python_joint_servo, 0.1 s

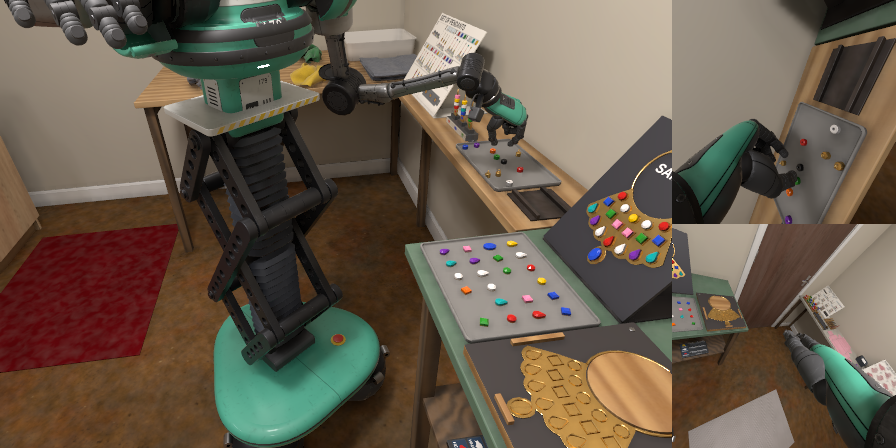R joints 66 111 -33 127 103 -76 25, 342 -378 1263, 0 0 -100, 100 0 0, 30, tips 55 104 74, 27 143 97, 5 153 102, -18 145 97, -40 123 85. L joints -11 13 21 117 -14 -79 8, 342 491 889, -24 35 -91, -84 -54 2, 12, tips 15 -28 125, 15 -65 126, 7 -44 75, -10 -40 66, -21 -39 59. Torso joints 353. Base. Camera 799 -507 1334, -62 57 -55, 70 72 -4
right.servo_j([1.153, 1.932, -0.580, 2.212, 1.790, -1.320, 0.431])
right.gripper.move(0.030)
right.move_thumb(0.055, 0.104, 0.074)
right.move_index(0.027, 0.143, 0.097)
right.move_middle(0.005, 0.153, 0.102)
right.move_ring(-0.018, 0.145, 0.097)
right.move_little(-0.040, 0.123, 0.085)
left.servo_j([-0.191, 0.226, 0.375, 2.046, -0.245, -1.385, 0.143])
left.gripper.move(0.012)
left.move_thumb(0.015, -0.028, 0.125)
left.move_index(0.015, -0.065, 0.126)
left.move_middle(0.007, -0.044, 0.075)
left.move_ring(-0.010, -0.040, 0.066)
left.move_little(-0.021, -0.039, 0.059)
torso.move(0.353)
base.move(0.000, 0.000, 0.000)

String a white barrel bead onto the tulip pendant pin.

right.servo_j([1.153, 1.932, -0.580, 2.211, 1.791, -1.321, 0.430])
right.gripper.move(0.029)
right.move_middle(0.005, 0.153, 0.101)
right.move_ring(-0.018, 0.144, 0.098)
left.servo_j([-0.033, 0.218, 0.225, 1.898, -0.419, -1.499, 0.356])
